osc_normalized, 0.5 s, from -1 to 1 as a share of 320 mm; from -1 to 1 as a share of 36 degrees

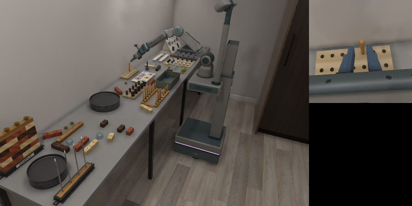R 819 86 159, 71 -1 -71, -1 -100 0, 22. Base. Camera -291 2146 980, 33 -80 -50, -92 -39 3

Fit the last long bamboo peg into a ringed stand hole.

[0.010, -0.003, -0.005, 0.000, 0.000, 0.000, 0.60, 0.000, 0.000, 0.000]
